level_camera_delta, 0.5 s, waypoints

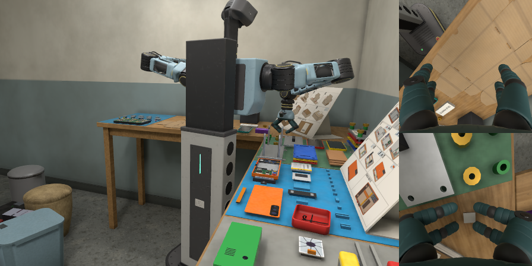R 459 309 1420, -4 100 -6, -82 0 57, 22, tips 19 -19 109, 19 19 110, -19 19 110, -19 -19 109. L -7 167 1666, 0 100 0, -42 0 91, 112, tips 19 66 131, 19 -66 131, -19 -66 131, -19 66 131. Base. Camera 321, 0 21 98, 100 -1 0

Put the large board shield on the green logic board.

R495518504506495495499t500500500i500500500m500500500r500500500 L500500500500500500500i500500500m500500500r500500500 B500500500
